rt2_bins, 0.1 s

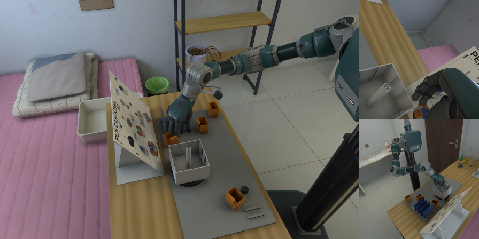R 612 -19 196, 1 0 -100, 68 73 1, 29, tips 15 25 124, 23 69 126, 7 69 126, -10 41 63, -21 39 58. Base. Camera 593 612 884, 3 -71 -71, -100 -2 -2

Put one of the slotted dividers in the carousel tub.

0 136 110 123 128 128 116 178 128 128 128 128 128 128 128 128 128 128 128 128 128 128 128 128 128 128
